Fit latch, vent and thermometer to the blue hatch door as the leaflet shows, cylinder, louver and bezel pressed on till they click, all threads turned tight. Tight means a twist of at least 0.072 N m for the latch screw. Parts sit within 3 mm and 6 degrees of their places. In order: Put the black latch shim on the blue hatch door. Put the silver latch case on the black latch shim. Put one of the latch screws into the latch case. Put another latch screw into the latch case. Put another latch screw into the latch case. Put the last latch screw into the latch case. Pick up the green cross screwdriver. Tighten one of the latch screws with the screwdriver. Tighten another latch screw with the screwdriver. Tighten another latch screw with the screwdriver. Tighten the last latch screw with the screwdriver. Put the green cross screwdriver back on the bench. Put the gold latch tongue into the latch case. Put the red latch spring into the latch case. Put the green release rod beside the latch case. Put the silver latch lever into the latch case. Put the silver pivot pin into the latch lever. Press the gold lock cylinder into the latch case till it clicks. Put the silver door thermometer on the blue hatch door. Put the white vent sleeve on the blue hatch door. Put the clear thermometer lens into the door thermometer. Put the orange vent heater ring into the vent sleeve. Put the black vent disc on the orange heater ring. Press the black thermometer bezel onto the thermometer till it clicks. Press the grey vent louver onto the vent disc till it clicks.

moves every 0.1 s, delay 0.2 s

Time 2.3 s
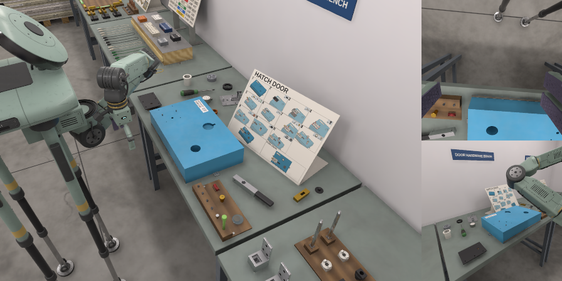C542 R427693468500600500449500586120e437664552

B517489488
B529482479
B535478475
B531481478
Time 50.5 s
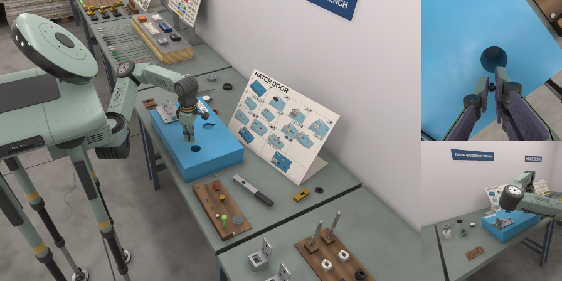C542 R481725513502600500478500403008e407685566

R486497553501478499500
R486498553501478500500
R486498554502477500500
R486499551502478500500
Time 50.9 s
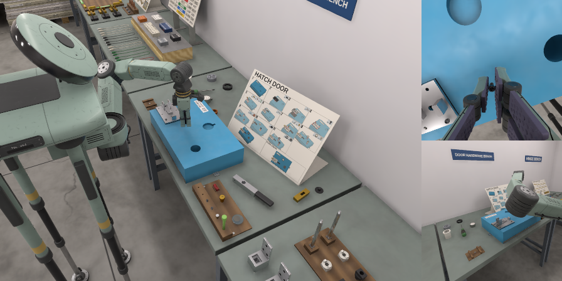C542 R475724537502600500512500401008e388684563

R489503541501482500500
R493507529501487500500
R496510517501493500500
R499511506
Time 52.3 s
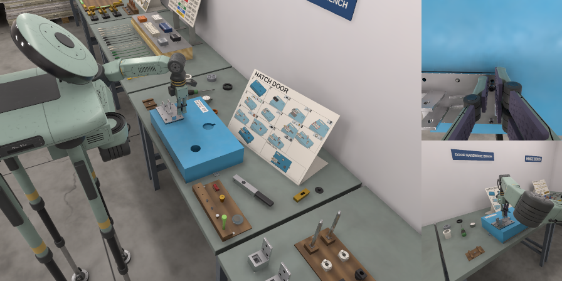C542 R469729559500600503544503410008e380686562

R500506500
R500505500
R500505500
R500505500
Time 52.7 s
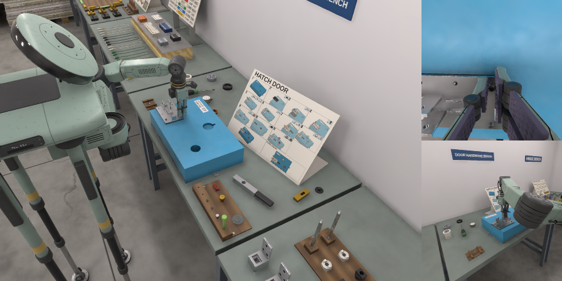C542 R469732559500600503544503410008e380687562

R500504500
R500500500
hold
hold
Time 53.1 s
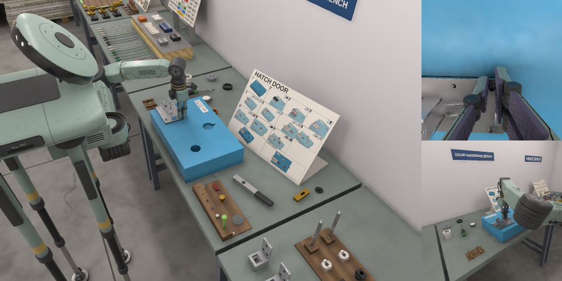C542 R469733560500600503544503410008e380688562

hold
hold
hold
R500500499500500500508
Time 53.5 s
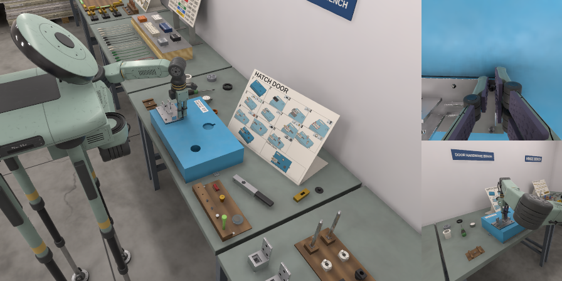C542 R469733560500600503544503410008e380688562

hold
hold
hold
hold
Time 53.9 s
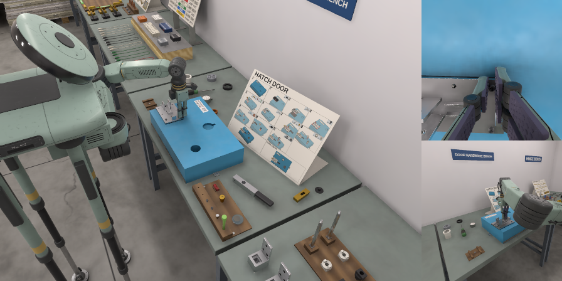C542 R469733560500600504544503410008e380688562

hold
hold
R500494500
R500485500500500500506
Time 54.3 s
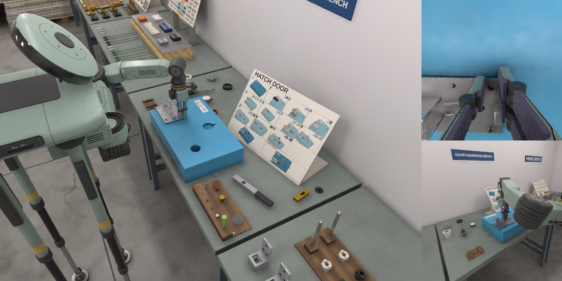C542 R469733559500600503544503410016e380688562

R502478494500502500500
R505477484500506500500
R509485469500512500500
R513496455500518500500
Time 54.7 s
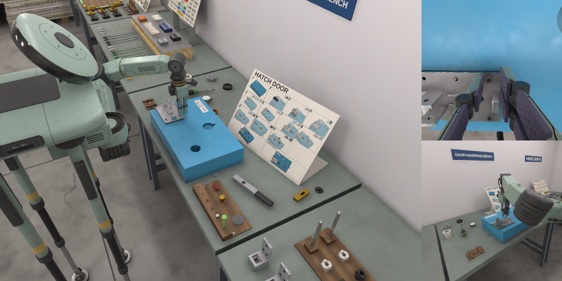C542 R470725556501600503541503409022e382684561

R515503448499521500500
R515504447499521501500
R516504445499521501500
R516504445499521500500
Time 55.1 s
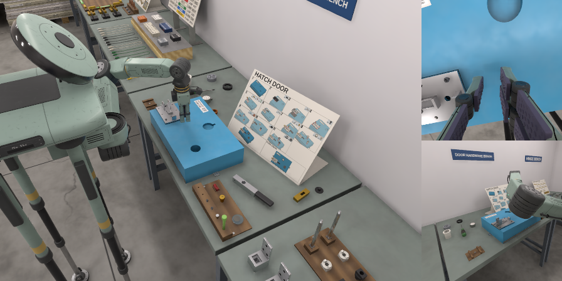C542 R475724538501600503516503401022e389682563

R515504446499521500500
R516504445499521500500
R516504445498522500500
R516504446498521500500
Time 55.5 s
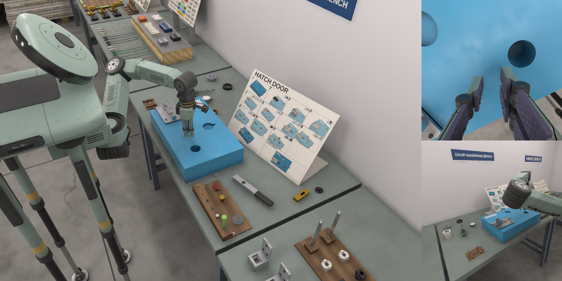C542 R482726510501600503480503402022e412678564

R516504445499521500500
R516504446499521500500
R516503446499521500500e560503481
R516503446499521500500e566515478
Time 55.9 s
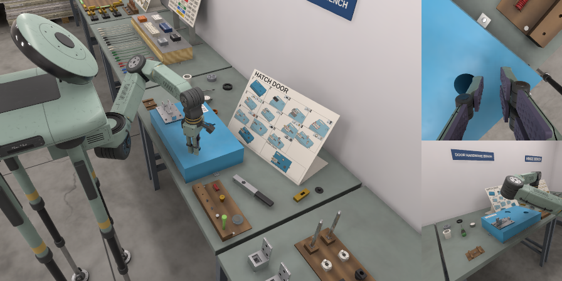C542 R489728487501600501450502414022e435674558

R516504446499521500500e562513473
R516505446499521500500
R515506447499522500500
R515508448499522500500
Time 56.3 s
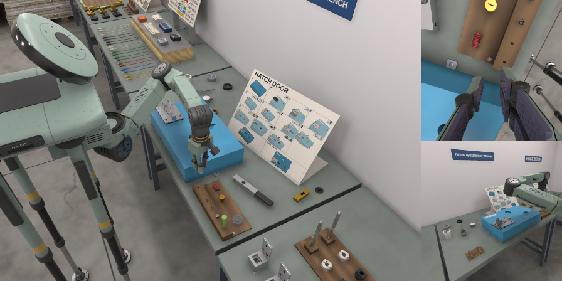C542 R496730463500600501425501434022e462678546

R512515460499516500500
R508523474499509500500
R504522488499504499500
R502516497
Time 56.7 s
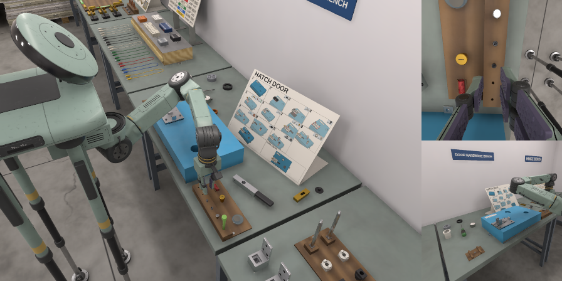C542 R500736444499600500411499455022e477680531

R500509500
hold
hold
hold
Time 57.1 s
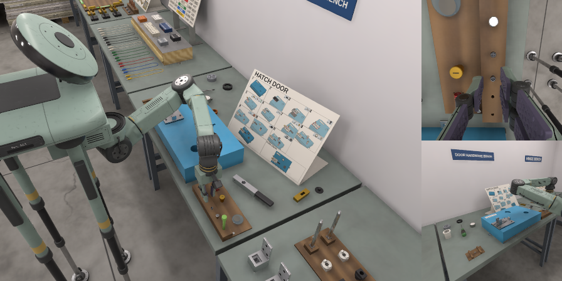C542 R501741443500600500410500456022e478682531

hold
R500507500
R499514500
R498517500
R498515500
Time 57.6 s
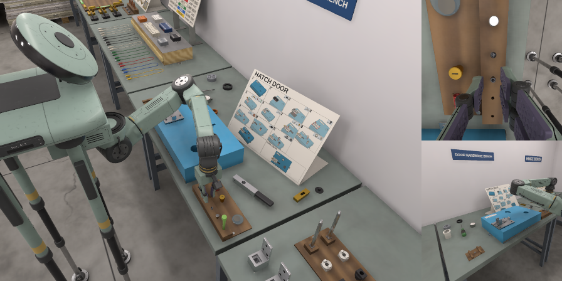C542 R501744444500600500410500456022e479684531

R499511500
R500508500
R500504500
hold
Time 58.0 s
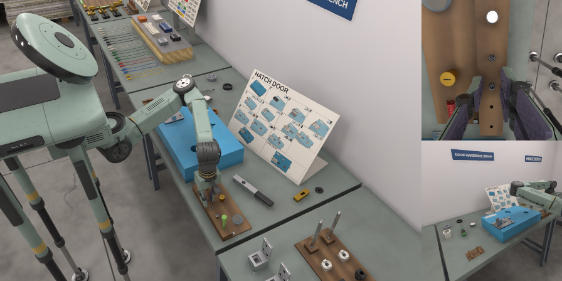C542 R500749444500600500410500456022e479686532

hold
R500500500501500500485
hold
hold
hold
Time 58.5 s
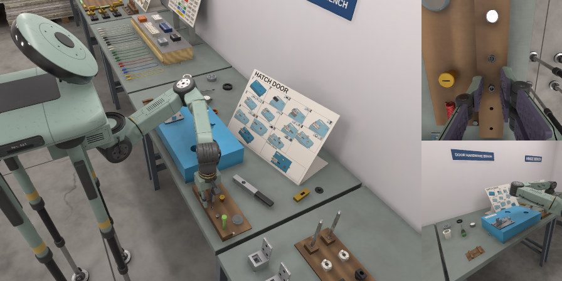C542 R500749444500600501410500456021e480686531

hold
hold
hold
R500500500500500500497
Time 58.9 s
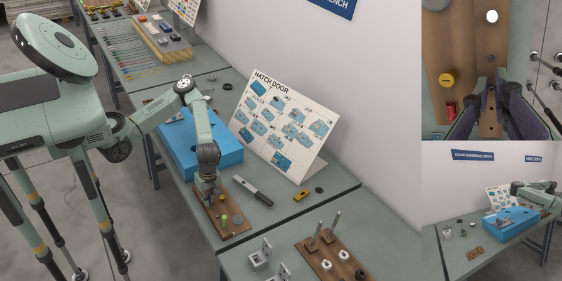C542 R500749444500600501410500456008e480685531

R500497500
R500490500
R500485500
R500486500
R501491501
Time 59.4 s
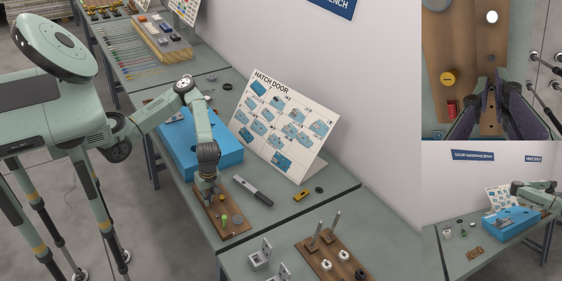C542 R500746444500600501410500456008e479684531

hold
R500499500
hold
hold
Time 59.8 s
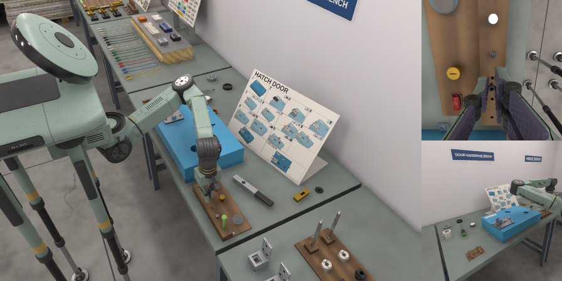C542 R500743444500600501410500456008e479683531

R500492500
R499481502500499500500
R497470511500497500500
R494464521500495500500
R489469534500490500500e471492527
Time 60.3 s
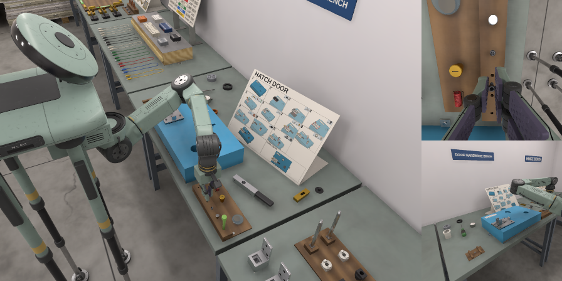C542 R500737445500600501411500455008e476679533

R485479545500484500500
R484487552500482501500
R483491553500482501500
R483493553500482501500
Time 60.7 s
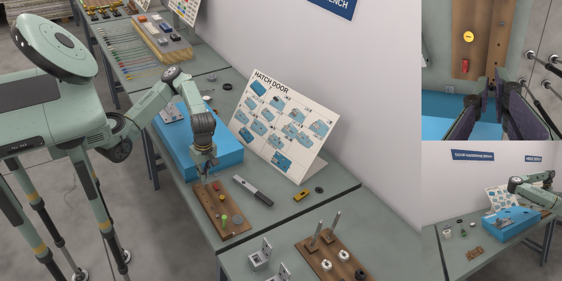C542 R495725461501600500421501439008e460677547

R483493552500483501500
R483493552501483500500
R483493553501483500500
R483493554500483501500
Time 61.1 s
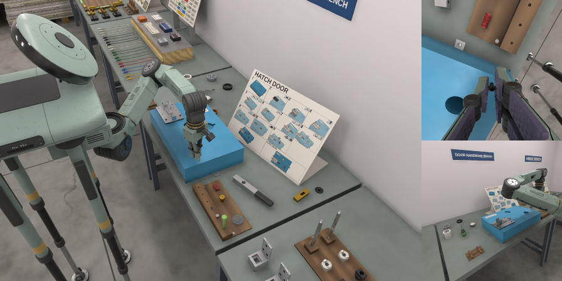C542 R488722484501600499439500421008e437680560

R483493554500482501500e439497508
R483493553501482500500e440494503
R482492553501483500500e446499500
R483492553500483500500e447493493
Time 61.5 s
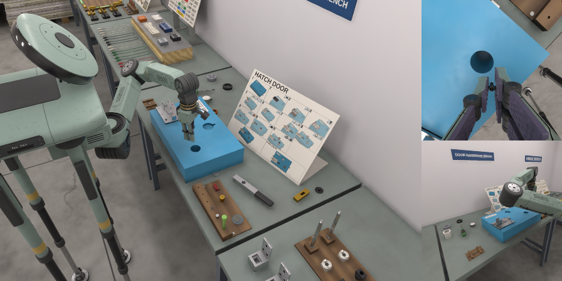C542 R481718508501600499462500407008e411681565

R483492553500483501500e451492490
R483492552501483501500
R484493552501483500500
R484493552501483500500e469495489
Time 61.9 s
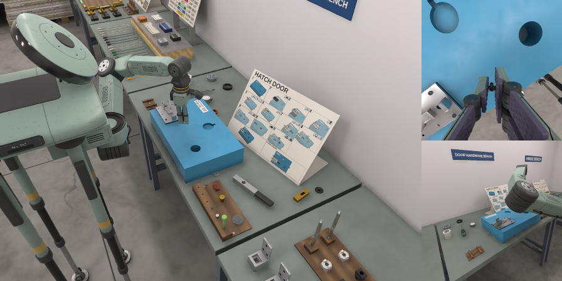C542 R473715531501600499488499401008e390680562

R483492553501483500500e470485484
R483491552501483500500
R484493552501483500500
R484499553501481500500
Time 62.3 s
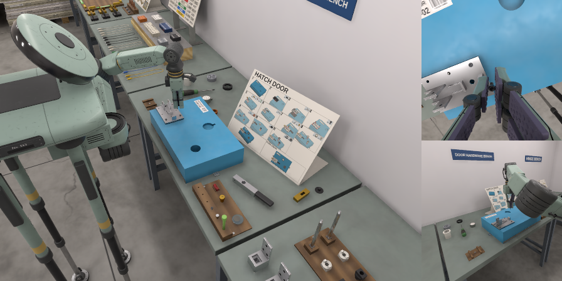C542 R467712551501600499510499401008e380677558

R484507550501481500500
R488518540501486500500
R491529530501491500500
R495532517
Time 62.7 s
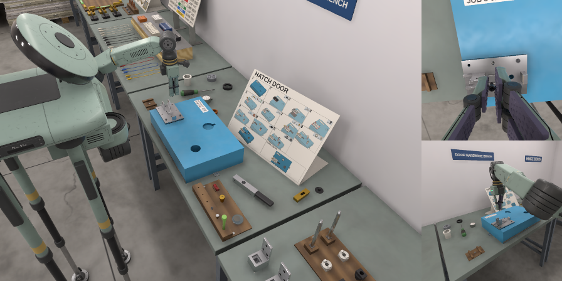C542 R459712576502600500540499408008e374679557

R498531508
R500524502
R501515500
R500507500
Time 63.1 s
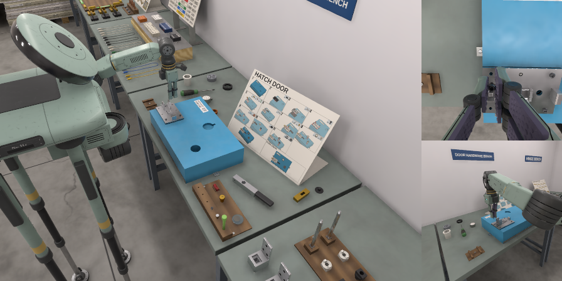C542 R457725583501600500545500410008e372685558

hold
hold
hold
R501502500
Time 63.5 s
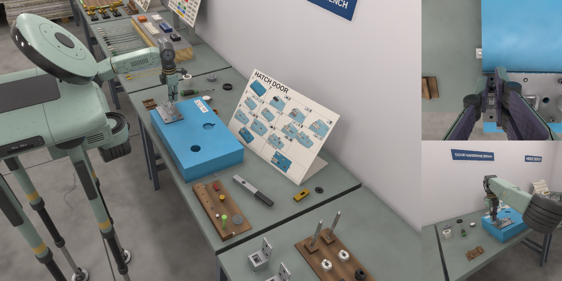C542 R457728583501600501545500410008e371686558

R502503500501500499500
R502504501
R500505501501500500500
R500506500
R500506499
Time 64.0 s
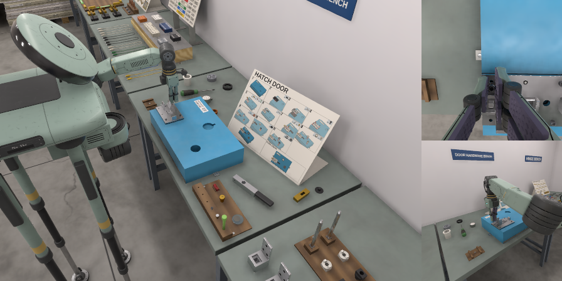C542 R458729583502600502545501410008e371687558

R500505500
R500505500
R500505500
R500505500
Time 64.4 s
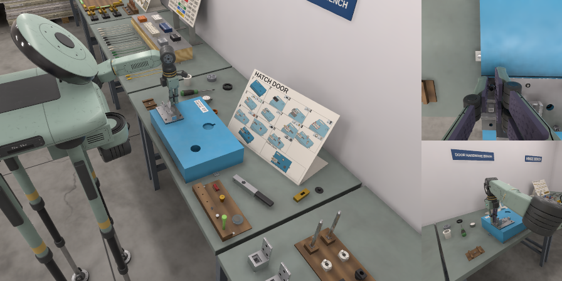C542 R458732583502600502544501410008e371688558

R500504500
R500500500
hold
hold
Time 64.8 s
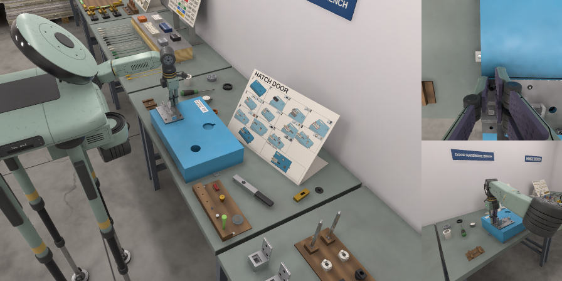C542 R457733583502600502544501410008e371689558

hold
hold
hold
R500500500500500500508
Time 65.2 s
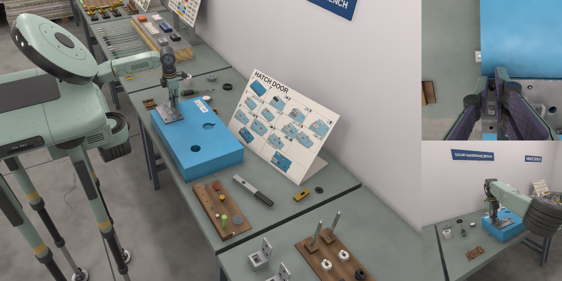C542 R458733583502600502544501410008e371689558

hold
hold
R501500499
R501496499
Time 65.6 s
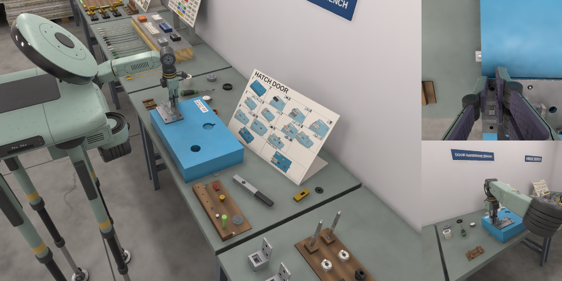C542 R457733583502600502544501410015e371689558

R500487500
R500475500
R500464500
R501457495500501500506
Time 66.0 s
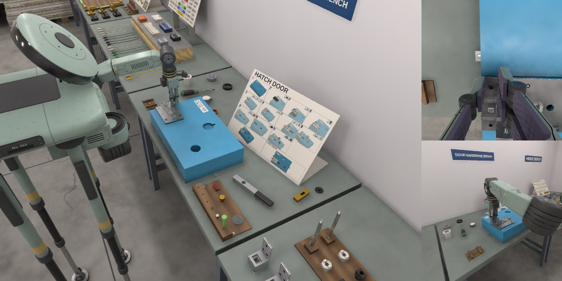C542 R458729583502600502544501410016e371686558

R504455485500504500500
R509466472500508500500
R515488458500513501500
R518506449499517501500
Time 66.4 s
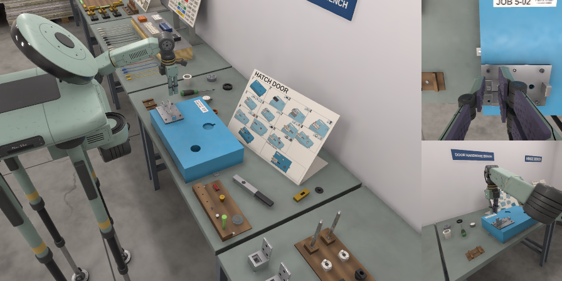C542 R458713580502600502542501409020e374679556

R518513447499517501500
R518514445499517500500
R518513446499517500500
R518513446499517500500
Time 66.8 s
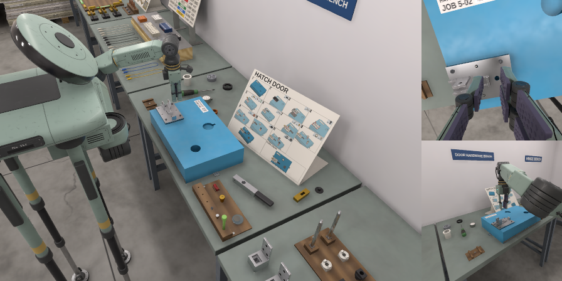C542 R465712559502600502520502402022e378677557

R518514446499517500500
R518514446499517500500
R518513446499517500500
R518513446499517500500
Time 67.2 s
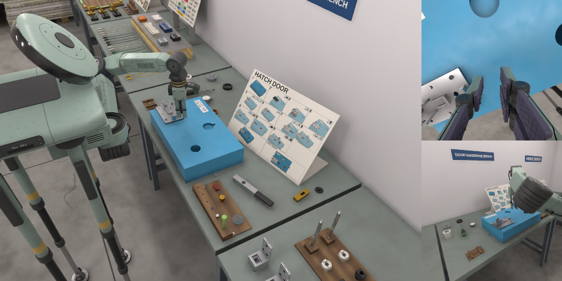C542 R474718533502600502492502400022e391676561

R518514446499517500500e549500505
R518514446499516500500e557510507
R518513446499516500500e560508501
R518513446499517500500e560503494
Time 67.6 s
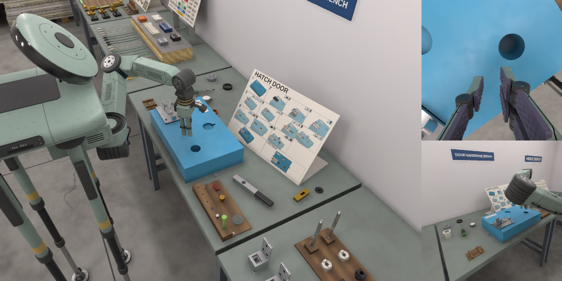C542 R481724509501600501467502406022e413675563

R518513446499517500500e566511491
R518513447499516500500e566511485
R518514446499517500500
R518513447499517500500
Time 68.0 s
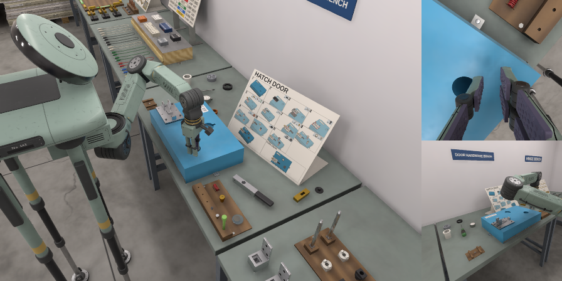C542 R489729485501600501444501417022e441678558

R518512447499516500500
R518513446500517500500
R518513447500517499500
R517511452499515499500
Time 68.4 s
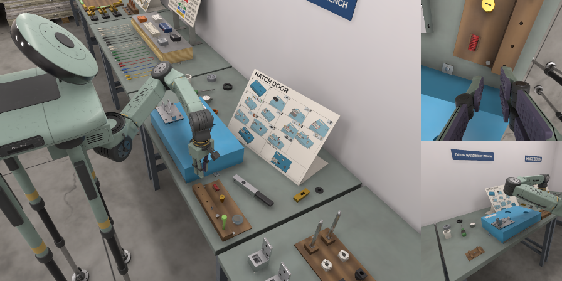C542 R496735462500600500425500434022e465677543

R514509460499512500500
R511507470499509499500
R507505480499506499500
R504503489499504500500
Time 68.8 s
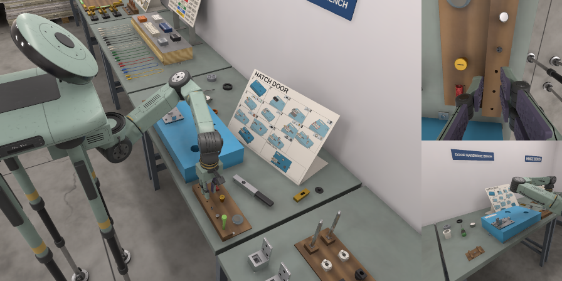C542 R503740442499600501413500451022e479679528

hold
hold
R500500500500500499500
hold
